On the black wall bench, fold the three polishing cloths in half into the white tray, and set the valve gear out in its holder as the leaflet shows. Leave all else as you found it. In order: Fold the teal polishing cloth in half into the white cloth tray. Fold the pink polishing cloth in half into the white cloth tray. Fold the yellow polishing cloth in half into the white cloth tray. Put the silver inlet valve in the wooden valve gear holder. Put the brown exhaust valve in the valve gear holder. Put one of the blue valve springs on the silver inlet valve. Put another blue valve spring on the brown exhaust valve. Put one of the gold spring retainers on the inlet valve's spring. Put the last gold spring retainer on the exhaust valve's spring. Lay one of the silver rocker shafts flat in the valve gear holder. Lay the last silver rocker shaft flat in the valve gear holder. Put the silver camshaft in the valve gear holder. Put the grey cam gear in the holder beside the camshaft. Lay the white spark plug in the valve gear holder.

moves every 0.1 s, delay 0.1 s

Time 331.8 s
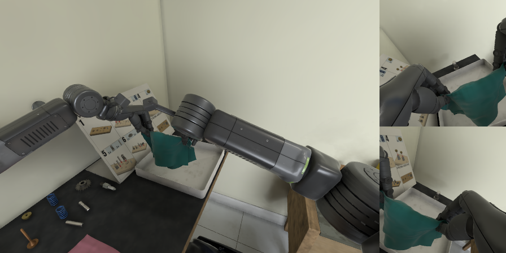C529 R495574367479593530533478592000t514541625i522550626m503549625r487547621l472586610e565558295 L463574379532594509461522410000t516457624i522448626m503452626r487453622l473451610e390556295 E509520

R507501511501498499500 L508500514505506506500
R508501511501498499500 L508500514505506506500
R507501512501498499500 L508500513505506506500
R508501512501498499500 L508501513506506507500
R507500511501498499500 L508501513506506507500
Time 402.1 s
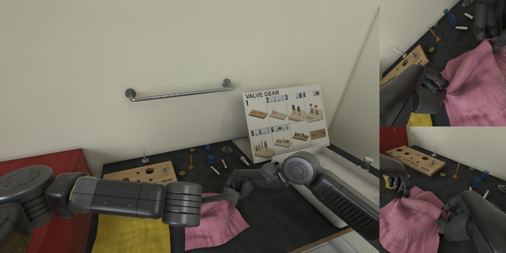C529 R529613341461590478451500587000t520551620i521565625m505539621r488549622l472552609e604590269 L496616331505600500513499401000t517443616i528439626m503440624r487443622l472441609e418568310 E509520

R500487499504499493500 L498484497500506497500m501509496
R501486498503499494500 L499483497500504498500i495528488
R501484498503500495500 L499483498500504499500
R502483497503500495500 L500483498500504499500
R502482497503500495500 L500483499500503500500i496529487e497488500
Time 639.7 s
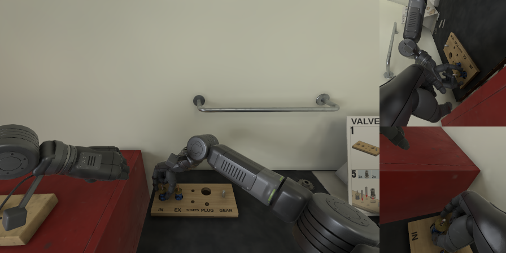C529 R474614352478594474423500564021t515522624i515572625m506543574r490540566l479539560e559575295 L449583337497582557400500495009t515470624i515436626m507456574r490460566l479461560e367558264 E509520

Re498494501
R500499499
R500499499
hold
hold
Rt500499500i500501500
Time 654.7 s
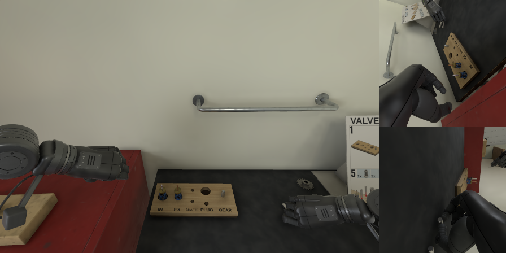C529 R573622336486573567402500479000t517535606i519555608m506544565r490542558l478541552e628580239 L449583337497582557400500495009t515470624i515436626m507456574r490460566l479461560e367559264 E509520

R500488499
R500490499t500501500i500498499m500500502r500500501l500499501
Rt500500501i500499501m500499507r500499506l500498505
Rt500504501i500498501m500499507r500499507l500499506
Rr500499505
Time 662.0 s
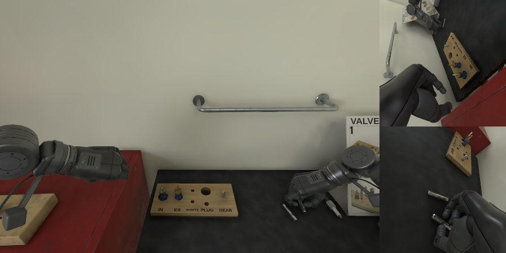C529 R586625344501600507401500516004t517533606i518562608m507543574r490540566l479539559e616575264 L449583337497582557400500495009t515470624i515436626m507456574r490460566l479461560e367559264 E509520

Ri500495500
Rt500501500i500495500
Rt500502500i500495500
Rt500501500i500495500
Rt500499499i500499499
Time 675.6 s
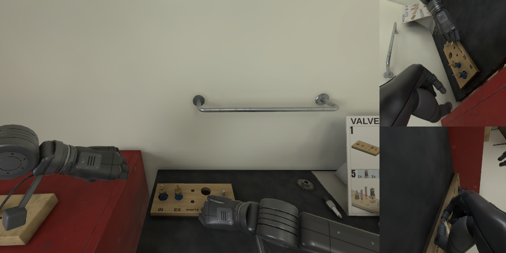C529 R516620335505574567400500507000t518534605i519555607m507544573r490540565l479539558e608583270 L449583337497582557400500495009t515470624i515436626m507456574r490460566l479461560e367559264 E509520

Rm500500497r500500497l501501497
Rm500500497
Rt500505499i501495498m500500497r500500497l500500498
Rm500500497l500500498
Rm500500497r500501497l500500498
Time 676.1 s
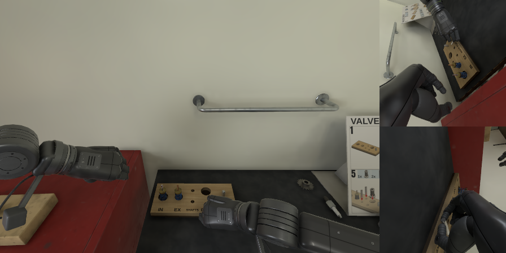C529 R516620335505574567400500507000t518535606i519555608m507544568r490540560l479540554e608583270 L449583337497582557400500495009t515470624i515436626m507456574r490460566l479461560e367559264 E509520

hold
Rt501504498m500501497l500501499
hold
R501498499r500501499l500501499
R501495499
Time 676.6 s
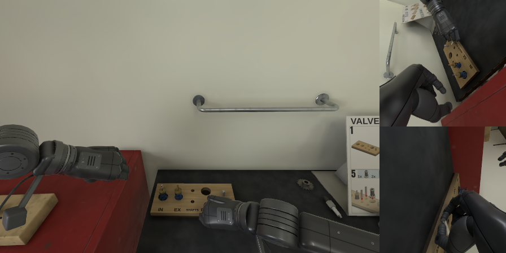C529 R516620335505574567400500507000t518535606i519555608m507545563r490541557l478541552e608583270 L449583337497582557400500495009t515470624i515436626m507456574r490460566l479461560e367559264 E509520

R501490499
R500484499r499501499l500501499e501489504
R500481499499501501500e501486504
R500482499497502502500e500489504
R500486500495504504500e499494503
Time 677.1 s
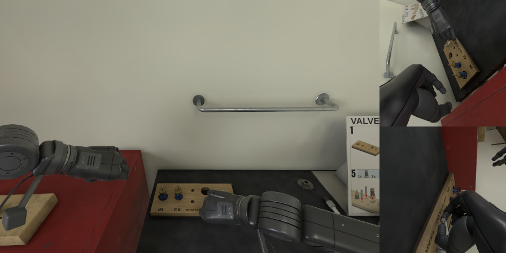C529 R516614335505575566400499507000t518535606i519555608m507545563r490542556l478542551e609579271 L449583337497582557400500495009t515470624i515436626m507456574r490460566l479461560e367559264 E509520

R499491501492506506500
R498492502491507508500
R498493502490507508500
R499494501490507508500
R499494501490507508500
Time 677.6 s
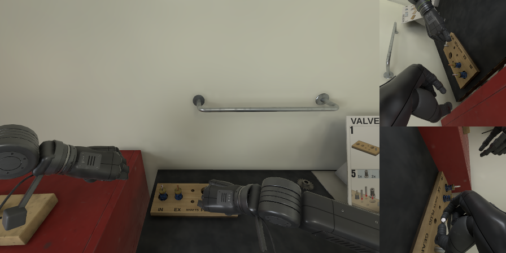C529 R515610335502584555402490518000t518535606i519555608m507545563r490542556l478542551e608578273 L449583337497582557400500495009t515470624i515436626m507456574r490460566l479461560e367559264 E509520

R499494502491507507500
R499495502491508507500
R498494501491508508500
R499495501490507508500
R499494502490507508500
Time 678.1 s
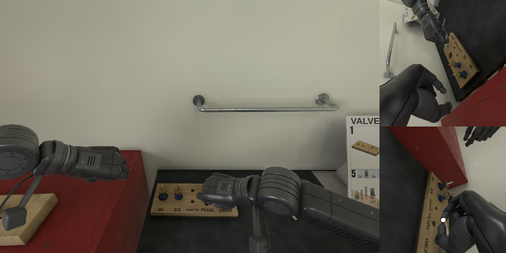C529 R513608336496591540407482533000t518535606i519555608m507545563r490542556l478542551e606578274 L449583337497582557400500495009t515470624i515436626m507456574r490460566l479461560e367559264 E509520

R499494502491507507500
R499494501491507507500
R499494501491507508500
R499495502491507508500
R499495502490507508500
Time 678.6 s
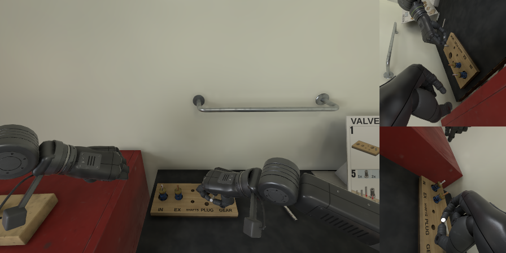C529 R512606336488596526415477547000t518535606i519555608m507545563r490542556l478542551e605579274 L449583337497582557400500495009t515470624i515436626m507456574r490460566l479461560e367559264 E509520

R499495502490507508500
R499495501490507508500
R499496501491507507500
R498496502491508507500
R497497503490508507500
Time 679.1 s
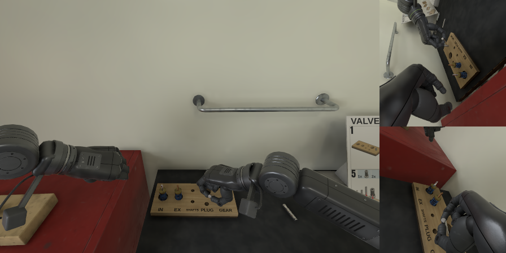C529 R511604337477597512425475561000t518535606i519555608m507545563r490542556l478542551e604580275 L449583337497582557400500495009t515470624i515436626m507456574r490460566l479461560e367559264 E509520

R497498503490507508500
R497498503491507508500
R497499503491507508500
R496499503491507508500
R495500503491507508500e496502502
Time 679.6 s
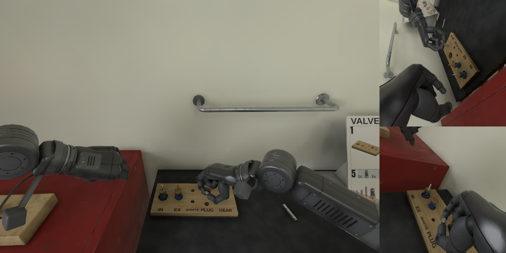C529 R509604339465594499437477574000t518535606i519555608m507545563r490542556l478542551e602582276 L449583337497582557400500495009t515470624i515436626m507456574r490460566l479461560e367559264 E509520

R495500503490507508500
R495500504490507507500
R495500504491507507500
R495500504491507507500
R496501504491508508500
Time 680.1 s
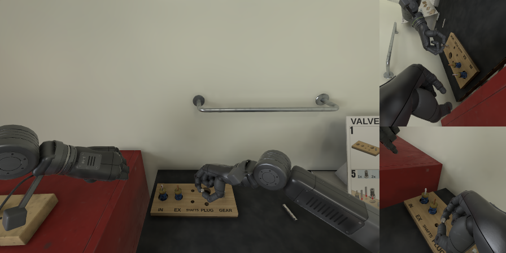C529 R505604341453587489449483584000t518535606i519555608m507545563r490542556l478542551e600584277 L449583337497582557400500495009t515470624i515436626m507456574r490460566l479461560e367559264 E509520

R495501503490508508500
R495501503491507508500
R495500503491507507500
R495501503490507508500
R495501504490507508500
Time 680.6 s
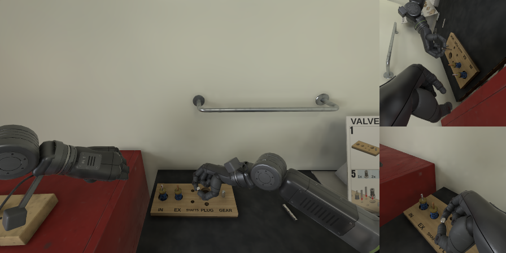C529 R502605342440578482462491592000t518535606i519555608m507545563r490542556l478542551e598588277 L449583337497582557400500495009t515470624i515436626m507456574r490460566l479461560e367559264 E509520

R495502504491507508500
R494503503492506506500
R493506503494505505500
R493508503496503503500
R495508502
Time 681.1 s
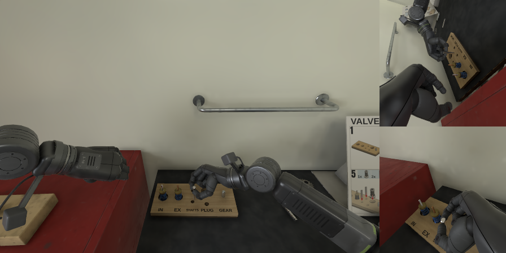C529 R498607345430568479472501596000t518535606i519555608m507545563r490542556l478542551e595591277 L449583337497582557400500495009t515470624i515436626m507456574r490460566l479461560e367559264 E509520

R498505501
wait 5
R501498499
hold
hold
hold
R500500499
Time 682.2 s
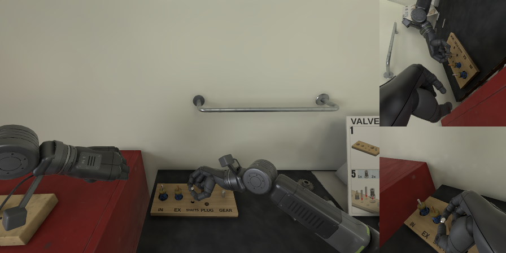C529 R497609345429567479472501596000t518535606i519555608m507545563r490542556l478542551e593592278 L449583337497582557400500495009t515470624i515436626m507456574r490460566l479461560e367559264 E509520

R500502499
R500503499
R501502499
R501501499
R501501499
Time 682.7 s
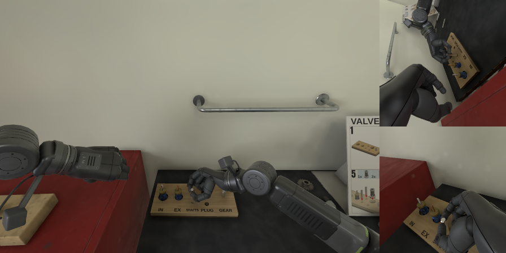C529 R497610345429567479472501596000t518535606i519555608m507545563r490542556l478542551e593593277 L449583337497582557400500495009t515470624i515436626m507456574r490460566l479461560e367559264 E509520

R501501499
R501501499
R501501499
R501501499
R501501499
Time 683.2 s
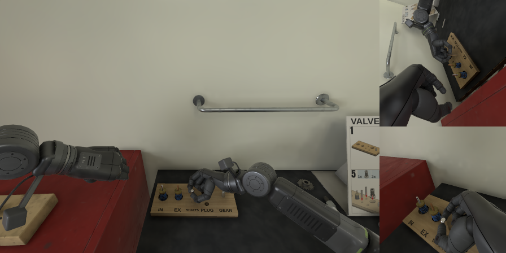C529 R497611345429567479472501596000t518535606i519555608m507545563r490542556l478542551e593593277 L449583337497582557400500495009t515470624i515436626m507456574r490460566l479461560e367559264 E509520

R501501499
R500501499
R500501499
R500501499
R501501499
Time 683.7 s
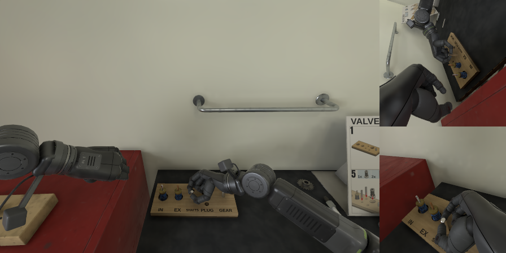C529 R497613345429567479472501596000t518535606i519555608m507545563r490542556l478542551e593594277 L449583337497582557400500495009t515470624i515436626m507456574r490460566l479461560e367559264 E509520

R501501499
R501501499
hold
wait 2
Rt501502499i501497498
Rt500501500i500499500
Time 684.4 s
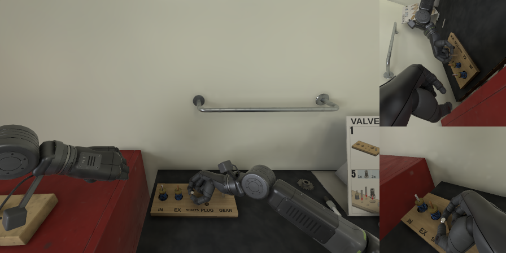C529 R497613345429567479472501596000t518535606i519555608m507545563r490542556l478542551e593594277 L449583337497582557400500495009t515470624i515436626m507456574r490460566l479461560e367559264 E509520

Rt500499500i500501500
Rt500498500i500502500
Rt500498500i500502499
Rt500497500i499503499
R501499499t500493501i499509500m500499504r500499502l500499501
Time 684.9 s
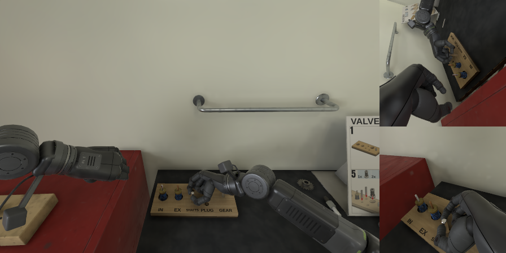C529 R497613345429567479472501596003t518533606i519557608m507545563r490542556l478542551e593594277 L449583337497582557400500495009t515470624i515436626m507456574r490460566l479461560e367559264 E509520

Ri499509500m500499506r500498506l501498505
Rt500497500m500500506l500498504
Rm499500506l501498504
Rm499500505r500500502l501498503
Rr500500502l501499503
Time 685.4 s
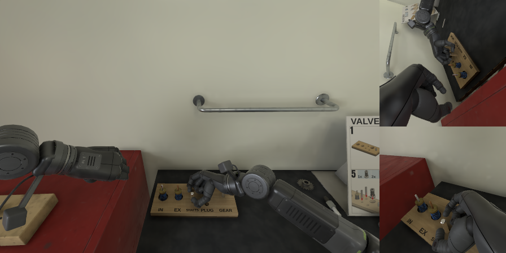C529 R497613345429567479472501596014t518527607i518567608m507544570r490540562l478540555e593594277 L449583337497582557400500495009t515470624i515436626m507456574r490460566l479461560e367559264 E509520

Rm500500502r500500502
Rr500500502
Rr500500502l500500501
hold
Rr500500501l500501501
R501498499
R501491499
R501483499
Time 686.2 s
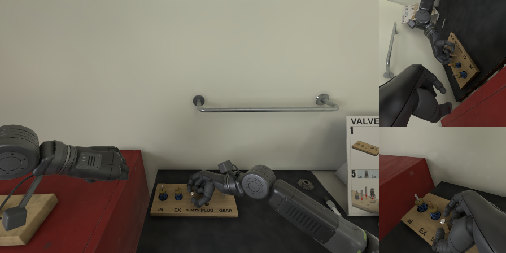C529 R497613345429567479472501596014t518527607i518567608m506544574r490540566l478539559e593594277 L449583337497582557400500495009t515470624i515436626m507456574r490460566l479461560e367559264 E509520

R502473499501499500500e504485506
R505469498502498499500
R512475497504494498500
R520486496506490497500t500501500i500499500
R525494496508487496500
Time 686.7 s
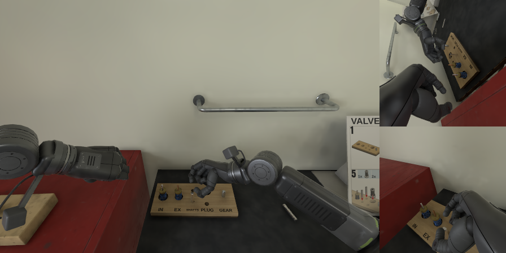C529 R500602345432570478467499595013t518527607i518567608m506544574r490540566l478539559e595588278 L449583337497582557400500495009t515470624i515436626m507456574r490460566l479461560e367558264 E509520

R527496496509486495500
R526497495509485495500
R526496496509486495500
R525497495508486495500
R526497495508486495500
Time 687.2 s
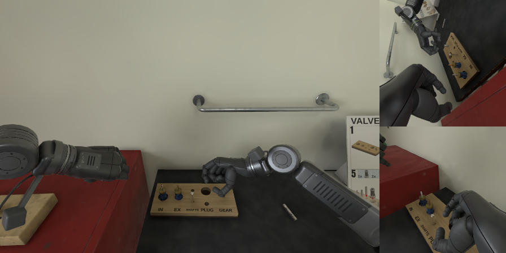C529 R513601343444579474446489583012t518528607i518566608m506544574r490540566l478539559e599587276 L449583337497582557400500495009t515470624i515436626m507456574r490460566l479461560e367558264 E509520

R526497495508486495500
R526496495509486496500
R526497495509486495500
R526499495508486495500
R525500496508486495500
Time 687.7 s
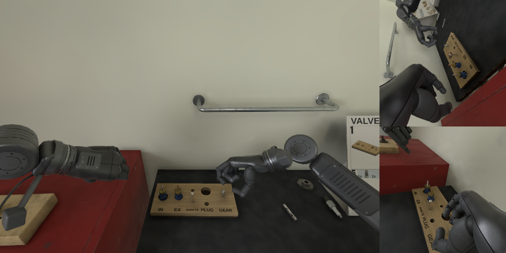C529 R526600341457587474427484566012t518528607i518566608m506544574r490540566l478539559e602585274 L449583337497582557400500495009t515470624i515436626m507456574r490460566l479461560e367558264 E509520

R526501496509486495500
R526502496509486495500e505493498
R526504496508486495500t500501500i500499500e505493498
R526506497508486495500
R526509497508486495500
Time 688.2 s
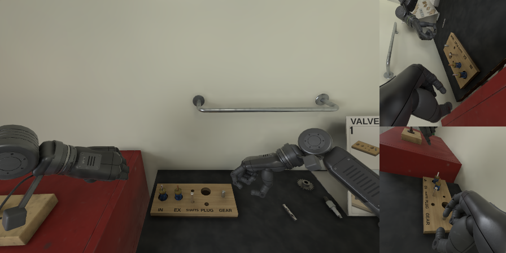C528 R539602339471593478412483544012t518528607i518566608m506544574r490540566l478539559e605583274 L449583337497582557400500495009t515470624i515436626m507456574r490460566l479461560e367558264 E509520

R526509497509486495500
R526510497509486495500
R526511497508486495500
R526512498508486495500
R526512498508487495500
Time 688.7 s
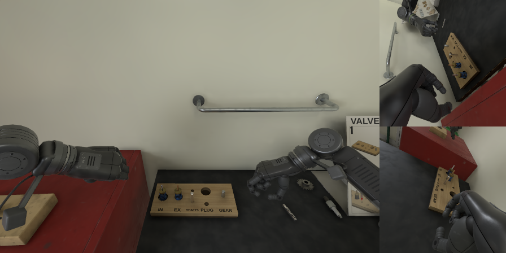C529 R552608339483598486403486519011t518529607i518566608m506544574r490540566l478539559e606582272 L449583337497582557400500495009t515470624i515436626m507456574r490460566l479461560e367559264 E509520

R526512498509487495500
R526512497509486495500
R526511497509486495500
R526511497508486495500
R526512498508487495500
